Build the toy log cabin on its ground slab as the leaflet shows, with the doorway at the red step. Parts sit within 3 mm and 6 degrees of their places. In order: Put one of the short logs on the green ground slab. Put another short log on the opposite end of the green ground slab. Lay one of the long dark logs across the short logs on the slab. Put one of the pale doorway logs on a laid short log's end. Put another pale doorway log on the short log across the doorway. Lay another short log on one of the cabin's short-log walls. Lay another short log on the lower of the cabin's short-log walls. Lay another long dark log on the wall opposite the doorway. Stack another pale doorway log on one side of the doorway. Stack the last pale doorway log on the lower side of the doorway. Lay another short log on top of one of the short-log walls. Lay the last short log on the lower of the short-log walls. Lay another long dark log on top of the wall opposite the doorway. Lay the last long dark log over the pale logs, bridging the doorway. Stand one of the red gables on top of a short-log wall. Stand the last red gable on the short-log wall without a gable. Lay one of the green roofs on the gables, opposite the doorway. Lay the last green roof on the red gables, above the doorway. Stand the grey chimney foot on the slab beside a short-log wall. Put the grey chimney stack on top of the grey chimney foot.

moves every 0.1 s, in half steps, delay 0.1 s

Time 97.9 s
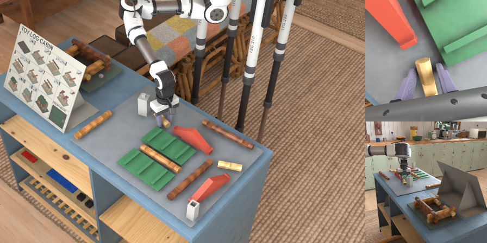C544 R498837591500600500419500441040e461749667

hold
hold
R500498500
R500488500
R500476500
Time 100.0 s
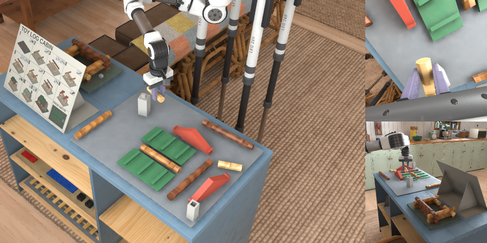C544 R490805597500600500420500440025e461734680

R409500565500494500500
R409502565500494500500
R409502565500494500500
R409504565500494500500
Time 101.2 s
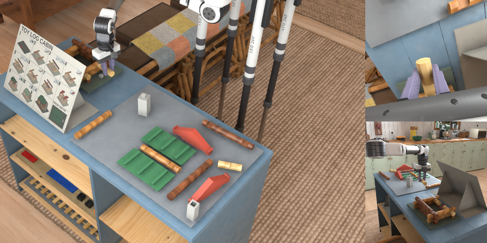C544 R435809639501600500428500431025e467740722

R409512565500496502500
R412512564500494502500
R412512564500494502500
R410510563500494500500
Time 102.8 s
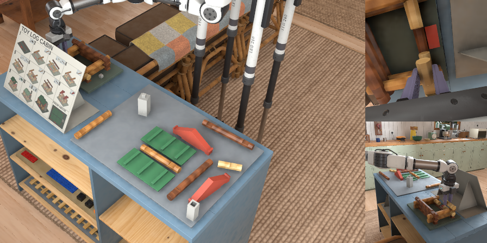C544 R379820681500600500436500423025e463754714

R500500500
R500510498
R500518498
R500518498
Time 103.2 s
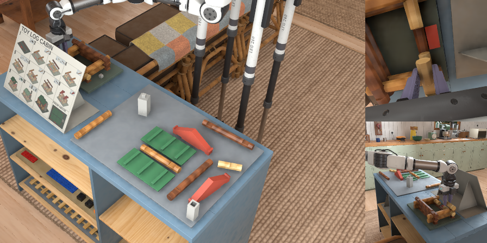C544 R379821681500600500436500423025e463755715

R500514500
R500514500
R500514500
hold
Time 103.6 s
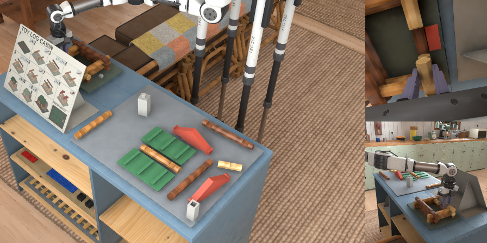C544 R379824681500600500436500423025e463756714

hold
R500506498500498498513
hold
hold
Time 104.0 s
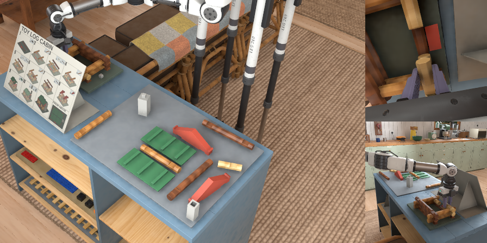C544 R379824681500600501437500423025e462757714

R500506498498500500500
hold
hold
R500488500
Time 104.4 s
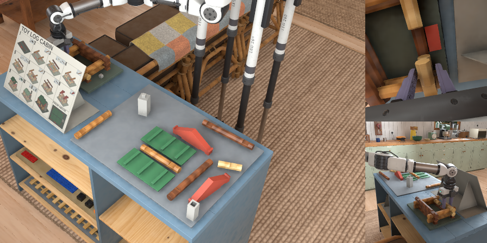C544 R379825680500600500437500423038e462757714

R500468500
R505450497
R514442490
R533452475500498500500
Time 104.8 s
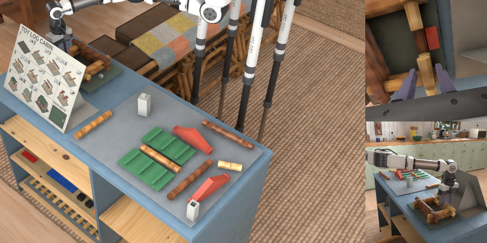C544 R380818680500600500437500422038e463754715

R556468457500494500500
R575484440500494500500
R585490434500494500500
R589492430500494498500
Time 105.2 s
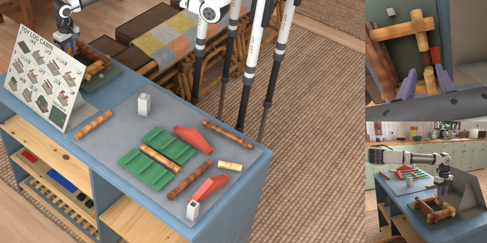C544 R392812670499600500439500420038e465748721

R591494431500492498500
R590492428500492498500
R590492428498494498500
R590492428498494498500
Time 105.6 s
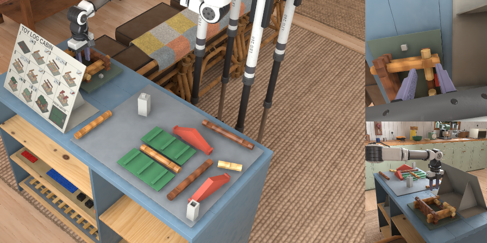C544 R410811655500600501444500417038e467745725

R589492430500492500500
R590492428500492500500
R590492428500494498500
R589494430500494498500
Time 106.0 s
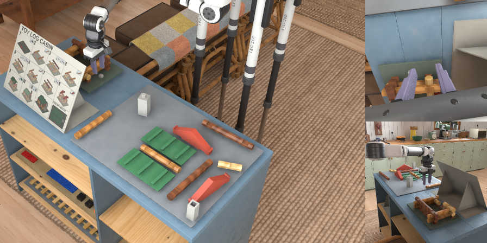C544 R428809640499600500448500415038e467742722

R589492430500492500500
R589492430500492500500
R589492430500494498500
R589492430500494498500
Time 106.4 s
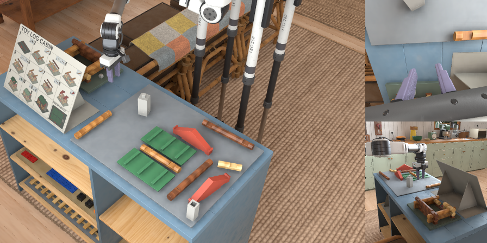C544 R446808625499600500452500412038e464739715

R589492430500492500500
R590492428500492500500
R590494428500494500500
R589496430498494498500
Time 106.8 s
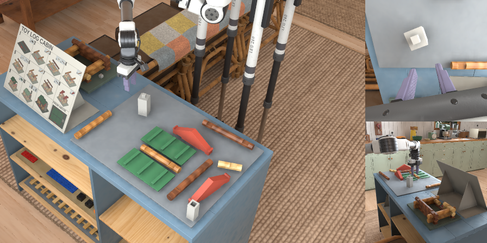C544 R464806610499600501456500410038e461737702

R589498430498492498500
R589500430500492500500
R590504428500494500500e505506403
R590508428500494500500e509510402
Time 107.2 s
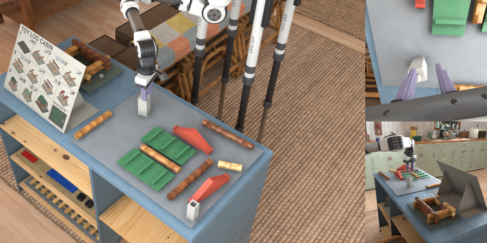C544 R483806595500600500461500408038e460737685

R589510430500494500500
R589508430500492500500
R589508430500492500500
R589510430498494500500
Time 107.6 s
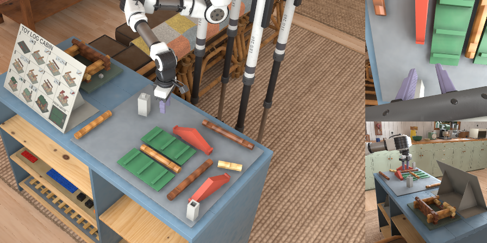C544 R501808580500600501466501406038e463738664

R589510430498494500500
R589510430500492500500
R590510428500492500500
R589510430500494500500
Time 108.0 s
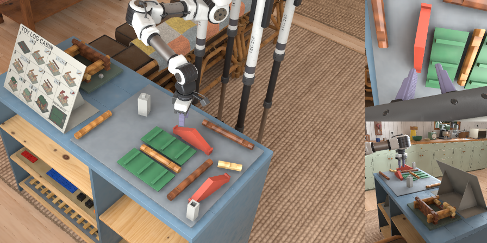C544 R520810565500600501470501404038e471740644

R589508430498494500500
R589508430498494500500
R589510430498492500500
R589512430500492500500
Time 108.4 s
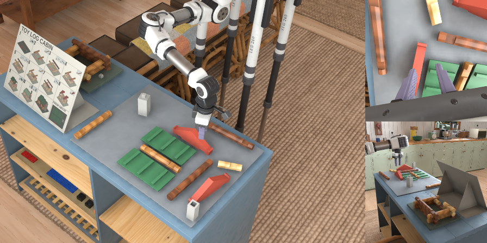C544 R538811550500600500474500403038e484743625

R587512430500494500500
R577512440500494500500
R559514453
R535512472498498500500
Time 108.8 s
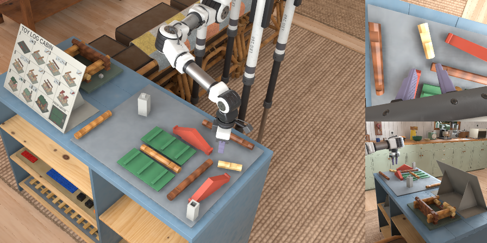C544 R555814537500600501479501402038e501746611

R515506486
hold
hold
hold
R500520500
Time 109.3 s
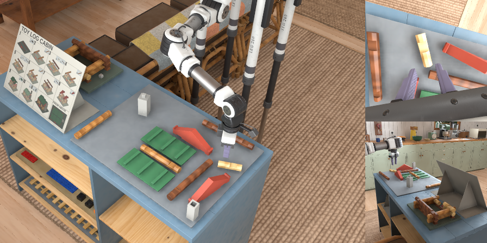C544 R558815534500600500479500402038e506748608

R502542502
R502560502
R500564500
R500564500
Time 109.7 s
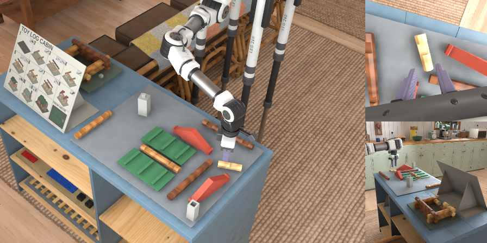C544 R558822534500600500480500402038e506751607

R500560502
R500546500
R500532500
R500516500
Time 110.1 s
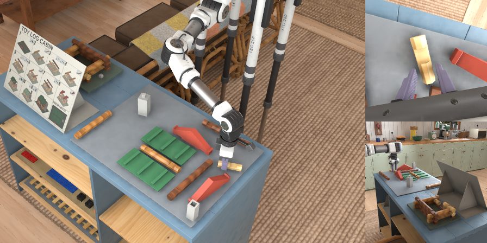C544 R558834534500600500480500402038e507757607

hold
hold
R500500500500500500462
R500500500
hold
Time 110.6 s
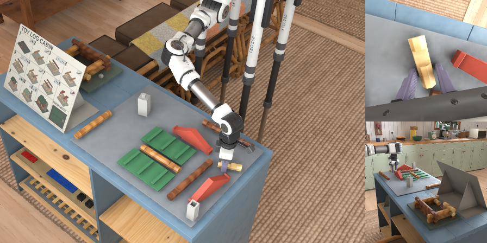C544 R558836534500600500480500402038e507759607

hold
hold
hold
R500492500
R500482500
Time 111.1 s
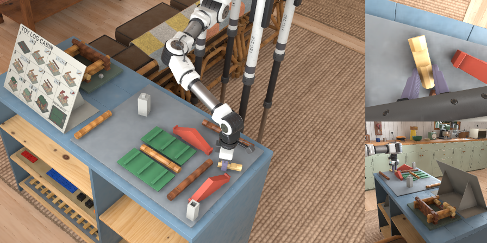C544 R558836534500600500480500402025e507759607

R500466500
R500454500
R500452498
R500464500
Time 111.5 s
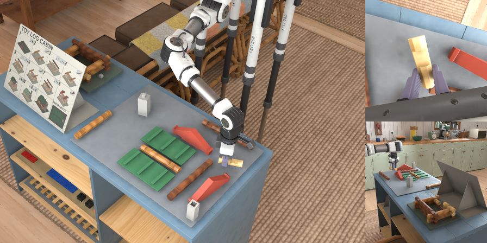C544 R558829534500600500480500402025e507755607

R500480500
hold
hold
R500500500
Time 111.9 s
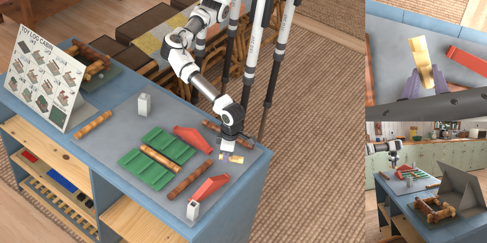C544 R558825534500600500480500402025e506753607

hold
R493490505
R483474513
R465454526500502500500
R446440541500504500500
R429442555500506500500
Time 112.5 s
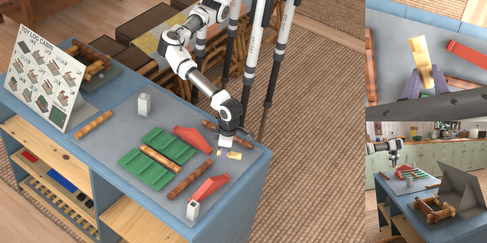C544 R555820537500600500479500402025e502750610

R418462563500508500500
R411478568502508498500
R408486571502508498500
R408488573502508500500
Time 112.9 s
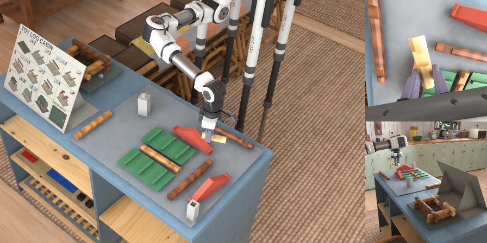C544 R539812550500600499474499403025e486743623

R408490571500508500500
R409490569500508500500
R408490571500508500500
R408488571502508500500
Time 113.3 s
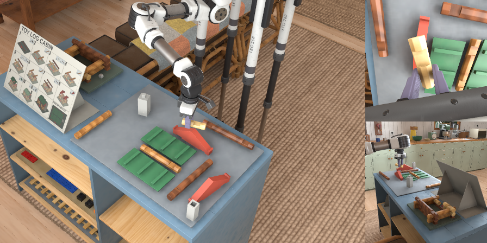C544 R520809565500600499469499405025e472740641

R408490571502508500500
R408490571500508500500
R408490571500508500500
R408488571500508500500
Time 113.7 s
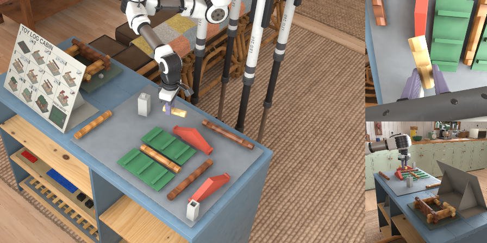C544 R501807580500600500464500407025e464737662

R410490572502508500500
R410492572502508500500
R411494570500508500500
R409496569500508500500
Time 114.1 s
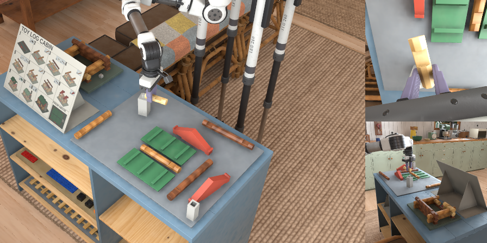C544 R483805595500600500458500409025e461736682

R408498571500508500500
R408500571500508500500
R408502571500508500500
R408508571500508500500
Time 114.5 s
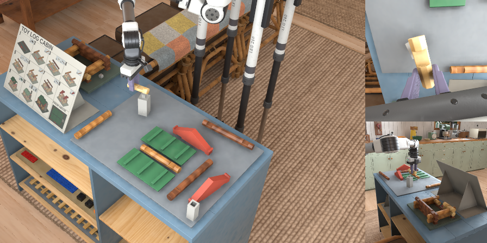C544 R464805611500600500453500412025e461737701

R408512571500508500500
R411516570500508500500
R411518570502508500500
R411518570502508502500
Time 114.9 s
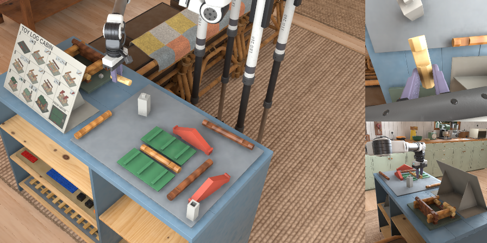C544 R445807626501600499448500414025e464739714

R411518570500508502500
R410518572500508502500
R410518572500508500500
R411516570500506500500
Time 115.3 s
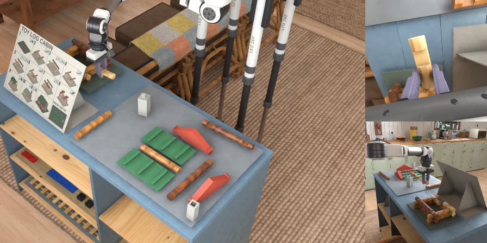C544 R427811641500600500443500418025e466742722

R411516570500508500500
R413518568500508502500
R418520565500508502500
R434526551
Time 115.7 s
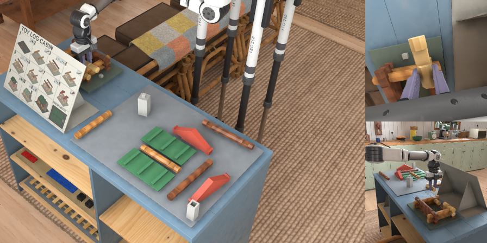C544 R409814656501600500439500421025e467746724

R458532531502504500500
R480530513
R493516505
R498504502
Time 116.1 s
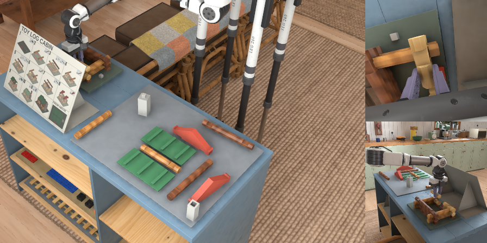C544 R399820664501600500437501423025e466750723

hold
hold
R500508498
R500516498
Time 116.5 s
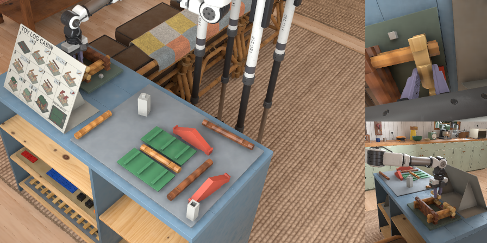C544 R399820664500600500437500423025e466750723

R500518500
R500516500
R500514500
R500514500
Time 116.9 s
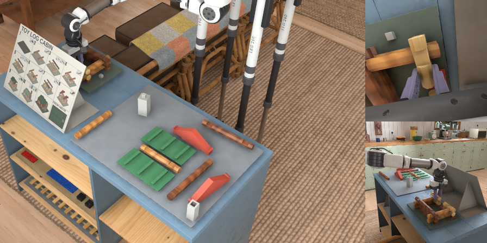C544 R399824664500600500437500423025e466752723

hold
R500504500
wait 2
R502502500
R502500502
hold
